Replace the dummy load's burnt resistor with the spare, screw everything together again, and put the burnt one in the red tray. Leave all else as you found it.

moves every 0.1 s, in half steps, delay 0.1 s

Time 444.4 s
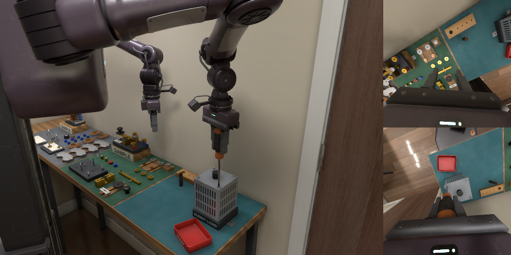C521 R521591434500600500461500592029e524490367 L462603512500600500524500403044e401503539

R497504496500608500500e504526497
R497504496500608500500
R497504496500606500500e501512503
R497504496500606500500e500506504
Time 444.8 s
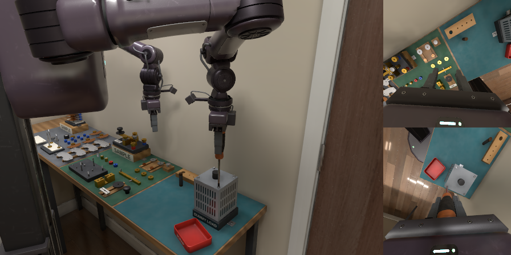C521 R521591434500600500541500591029e525494366 L462603512500600500524500403044e401503539

R497504498500606500500e501506503
R498504499500606500500e501502503
R499504497502606501500e499498506
R499504497502608501500e500502500
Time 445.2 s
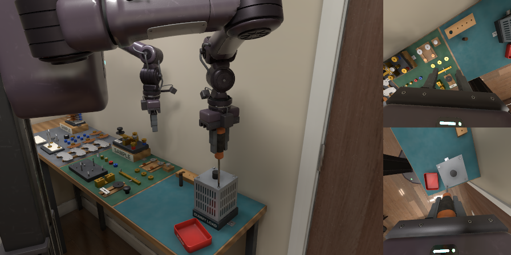C521 R521591434501600500594499533029e525494366 L462603512500600500524500403044e401503539

R499504497502608501500e500510504
R498504499502606501500e500504504
R499504497502606501500
R499504497502606501500e500504500
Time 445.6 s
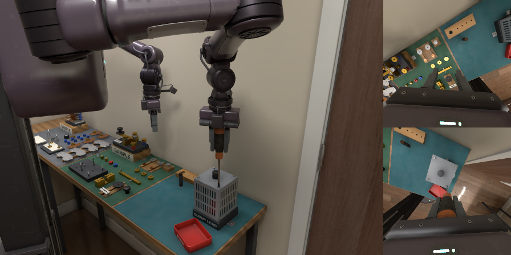C521 R522591434501600500589499454029e525495366 L462604512500600500524500403044e401503539

R499504497502606501500
R499502497502598501500e501514498
R499496497502562501500
R498488499502514501500
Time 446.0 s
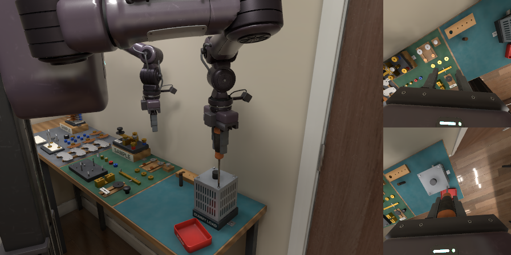C521 R522591434500600500541500409029e525496365 L462603512500600500524500403044e401503539

R497488498502458501500
R497494496500416500500
R497496496500398500500e496472511
R497496498500394500500
